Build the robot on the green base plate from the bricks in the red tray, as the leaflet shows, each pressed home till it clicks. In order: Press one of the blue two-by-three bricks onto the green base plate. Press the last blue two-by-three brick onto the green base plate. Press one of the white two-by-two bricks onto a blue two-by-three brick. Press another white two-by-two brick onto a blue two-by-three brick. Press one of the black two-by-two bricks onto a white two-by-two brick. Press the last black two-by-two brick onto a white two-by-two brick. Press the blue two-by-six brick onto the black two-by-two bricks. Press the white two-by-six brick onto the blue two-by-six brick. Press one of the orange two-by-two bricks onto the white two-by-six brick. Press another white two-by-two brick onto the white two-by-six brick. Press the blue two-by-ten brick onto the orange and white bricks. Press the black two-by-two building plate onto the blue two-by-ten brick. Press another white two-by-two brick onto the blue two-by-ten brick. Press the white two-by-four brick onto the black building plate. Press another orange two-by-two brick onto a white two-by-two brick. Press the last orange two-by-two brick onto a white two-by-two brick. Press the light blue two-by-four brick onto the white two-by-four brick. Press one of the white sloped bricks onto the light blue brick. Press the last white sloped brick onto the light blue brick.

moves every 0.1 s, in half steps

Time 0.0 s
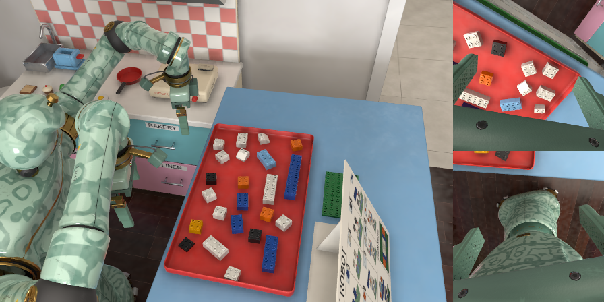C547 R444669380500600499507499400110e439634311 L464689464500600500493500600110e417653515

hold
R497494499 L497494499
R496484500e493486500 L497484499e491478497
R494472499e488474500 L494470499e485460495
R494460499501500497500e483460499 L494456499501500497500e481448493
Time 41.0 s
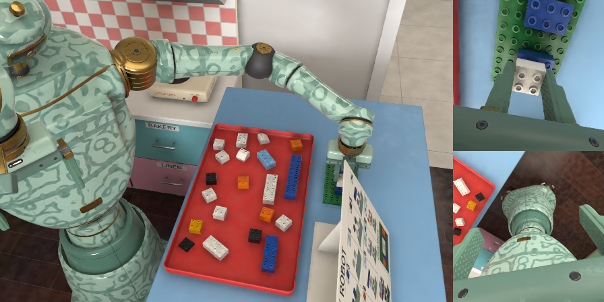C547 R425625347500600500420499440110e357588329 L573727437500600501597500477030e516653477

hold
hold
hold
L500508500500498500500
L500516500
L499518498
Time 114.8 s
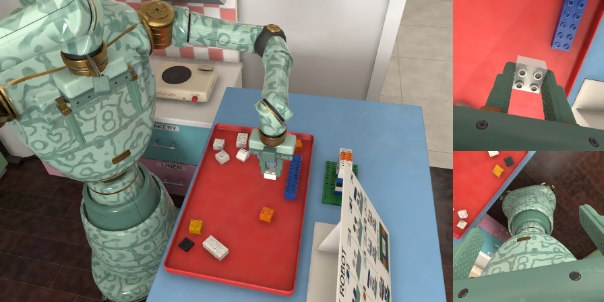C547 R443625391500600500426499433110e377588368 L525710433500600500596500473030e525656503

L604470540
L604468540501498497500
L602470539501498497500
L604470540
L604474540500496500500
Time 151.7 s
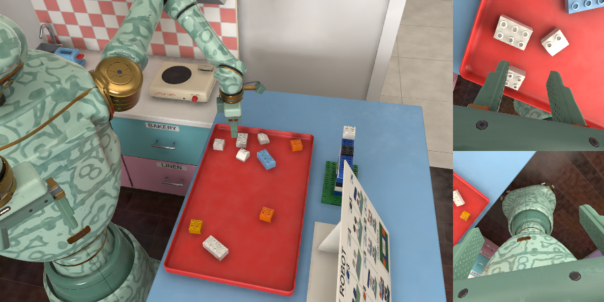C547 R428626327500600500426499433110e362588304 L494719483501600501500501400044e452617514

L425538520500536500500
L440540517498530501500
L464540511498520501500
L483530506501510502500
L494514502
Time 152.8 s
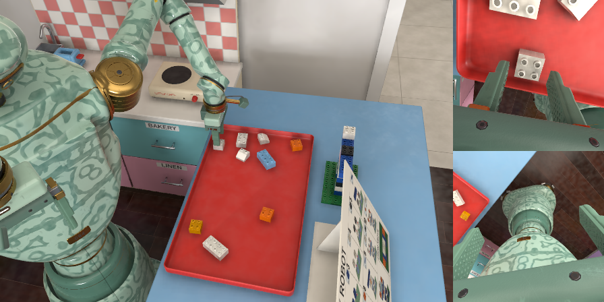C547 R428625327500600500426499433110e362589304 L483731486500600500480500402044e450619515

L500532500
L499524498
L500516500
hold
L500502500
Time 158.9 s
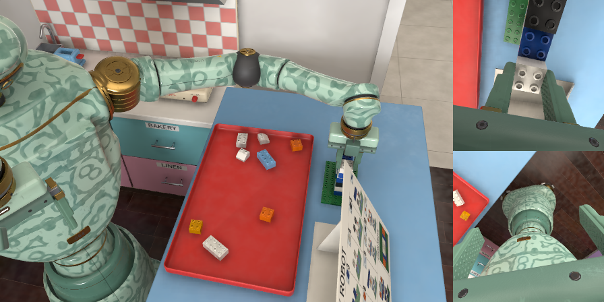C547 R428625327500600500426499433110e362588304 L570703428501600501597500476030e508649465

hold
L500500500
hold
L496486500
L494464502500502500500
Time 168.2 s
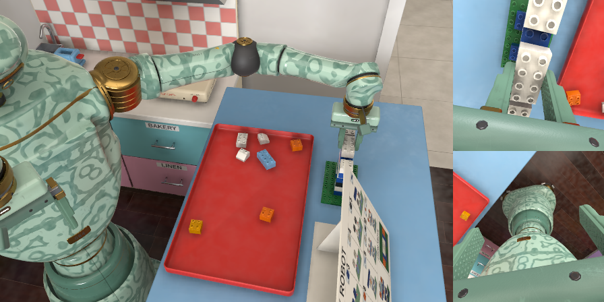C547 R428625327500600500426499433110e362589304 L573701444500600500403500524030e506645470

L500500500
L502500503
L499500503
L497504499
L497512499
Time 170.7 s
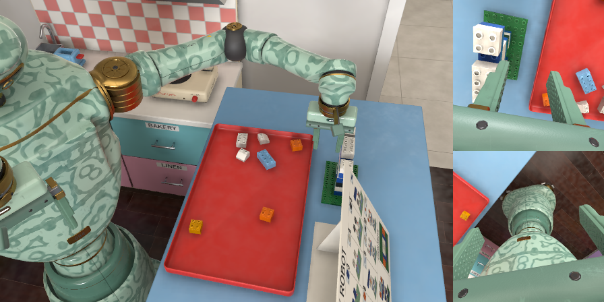C547 R428625328500600500426499433110e362589304 L554693434501600500404501529044e501641481

L412546457499506503500
L417558461498506501500
L421566463498506501500
L424570463499506503500
L426568462499506503500
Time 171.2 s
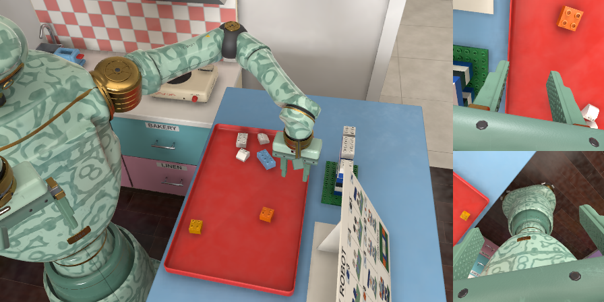C547 R428625328500600500426499433110e362589304 L534709424500600501406500534044e498642485

L423568462498506501500
L431566466498506501500
L439566473498506501500
L455560479
L472550487
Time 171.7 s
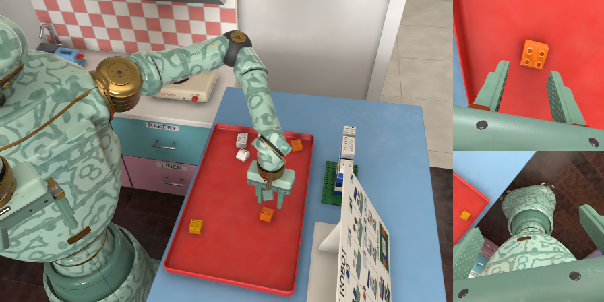C547 R428625327500600500426499433110e362589304 L520725417500600500407500538044e500646482

L487532494500502500500
L496514498
hold
hold
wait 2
L498512501
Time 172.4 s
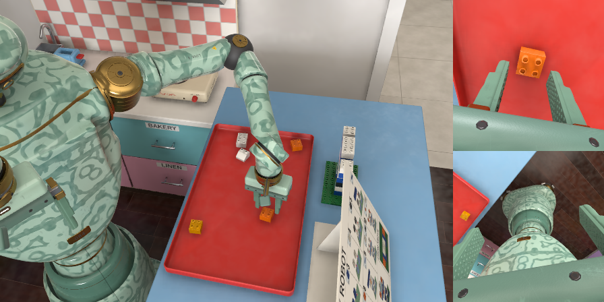C547 R428625327500600500426499433110e362589304 L519729416500600500408500538044e501648480

L497526502
L497534502
L498532501
L499524498
L499516498
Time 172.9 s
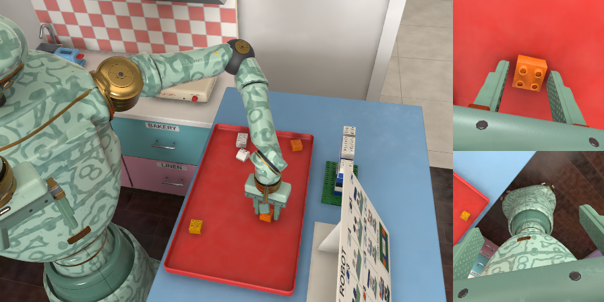C547 R428625327500600500426499433110e362589304 L518737416500600500408500539044e502650478

hold
L498502501
hold
L498498501502500499460
L500498500502500499460
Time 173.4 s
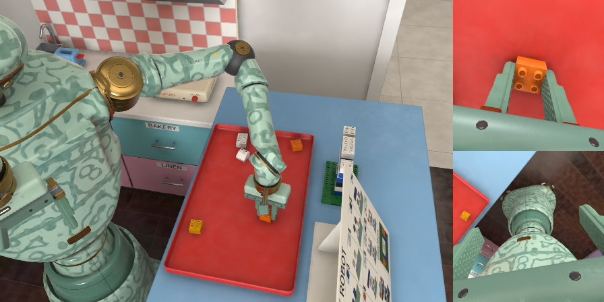C547 R428625327500600500426499433110e362589304 L518737416501600501408500539031e502651478

L500498500500500500469
hold
L500488500
L500470500
L505446504
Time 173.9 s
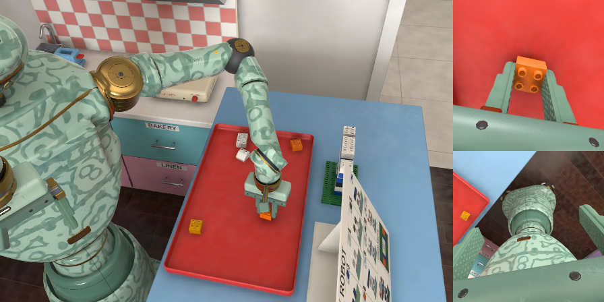C547 R428625327500600500426499433110e362589304 L519733416501600501408500538030e501650479

L513426509500498500500
L527416516500496500500
L545418526501494502500
L562422534501492502500
L571430540500492500500
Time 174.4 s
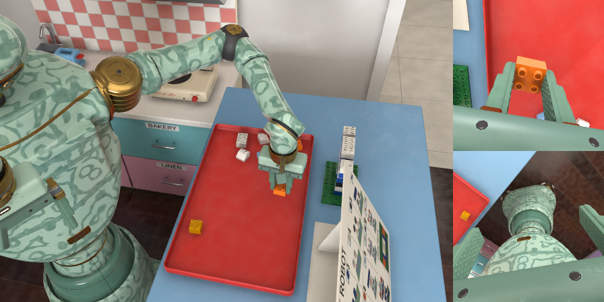C547 R428625327500600500426499433110e362589304 L529713422500600500406500534030e499643484

L575434542502494499500
L578436543502494499500
L577438538502494499500
L579436537502494499500
L579438523501494497500
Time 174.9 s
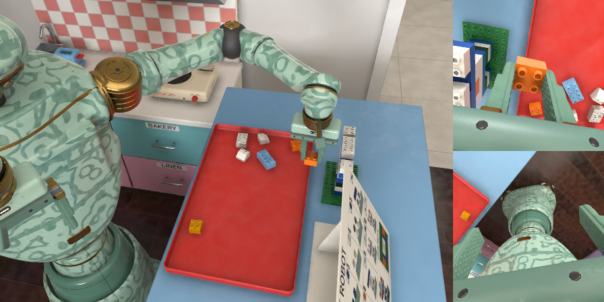C547 R428625327500600500426499433110e362589304 L549696432500600501404500529030e499641484

L584440505501494497500e533500448
L586458485502494499500e536496431
L584484475502494499500e539498417
L566510477
L538528485
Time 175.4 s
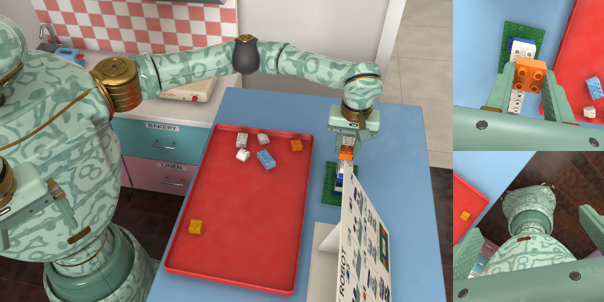C547 R428626327500600500426499433110e362588304 L568691429499600500403499525030e507641467

L516528495501500497500
L504518500
L500504500
hold
hold
L499510498
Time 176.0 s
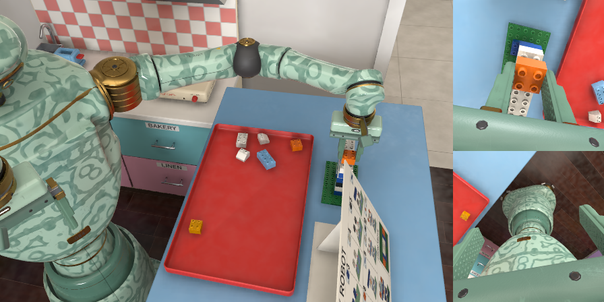C547 R428625327500600500426499433110e362588304 L569694428500600501403500524030e508643465

L499518498
L499518498
L501510497
L500504500
L499502506
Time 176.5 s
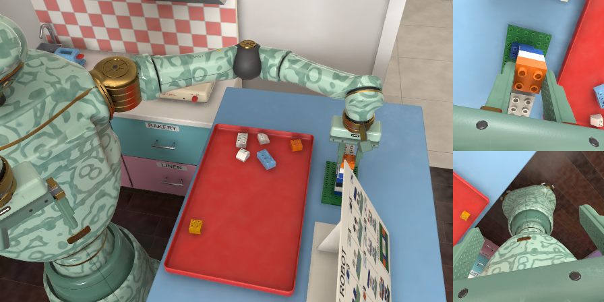C547 R428625327500600500426499433110e362588304 L570698428500600501403500525030e508644465

L498502504
L496502498
L498502497
L500504500
L499514503
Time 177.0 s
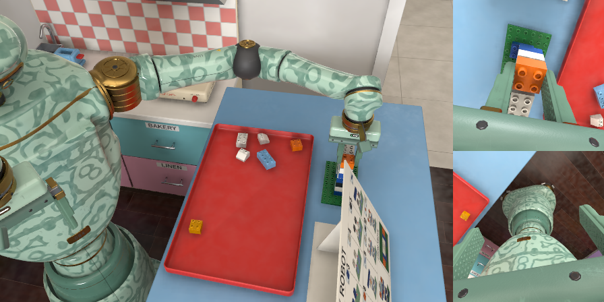C547 R428625327500600500426499433110e362588304 L569698428501600501403500524030e508644465

L500522500
L500522500
hold
L500510500
L500502500
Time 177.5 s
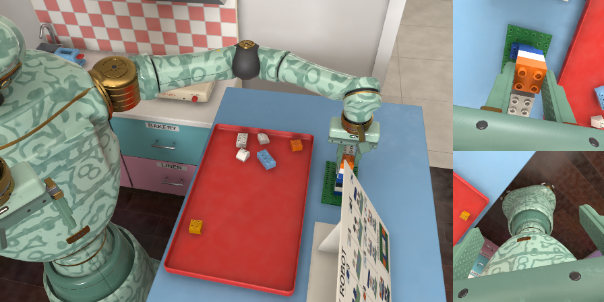C547 R428626327500600500426500433110e362589304 L569699428501600501403501524030e508644465

hold
L498502501
hold
hold
L500502500500500500514
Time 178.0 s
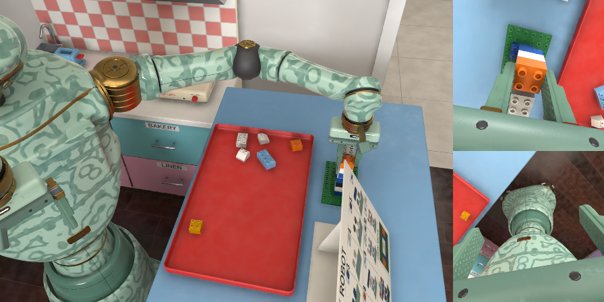C547 R428625327500600500426499433110e362588304 L569699428501600500403501525030e508644466

hold
hold
hold
L498494501
L498478504
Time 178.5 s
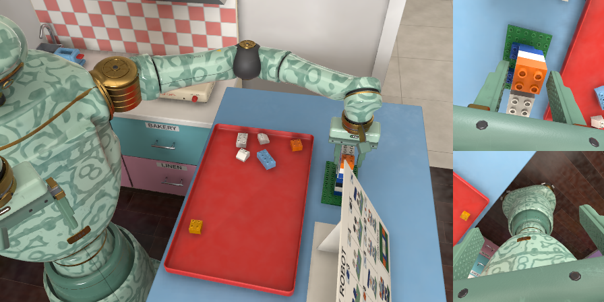C547 R428625327500600500426499433110e362588304 L569698428501600501403501524044e508644465

L495460510500498500500
L485448531500494500500
L475450557500490500500
L466468579500488500500
L460490593500486500500
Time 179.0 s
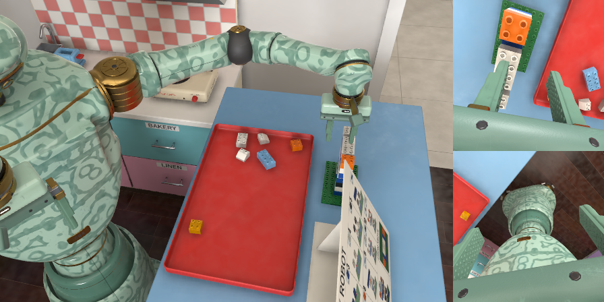C547 R428625328500600500426499433110e362588304 L564688441501600500402501517044e504640476

L458514596499484503500
L458530594499484503500
L462550584499484503500
L467566574500486500500
L470578572500486500500
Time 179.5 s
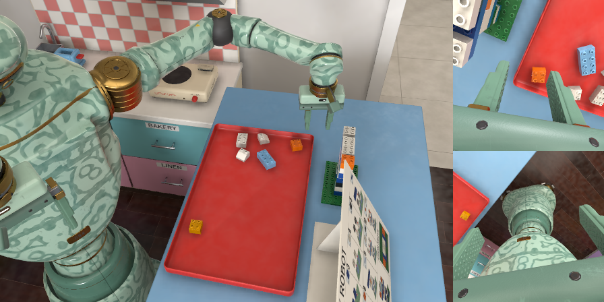C547 R428625327500600500426499433110e362588304 L555698461500600500400500505044e491637494

L470578567500486500500
L470580567498484501500e471502528
L472578563498484501500e478508521
L476574556500486500500
L480570546500488500500
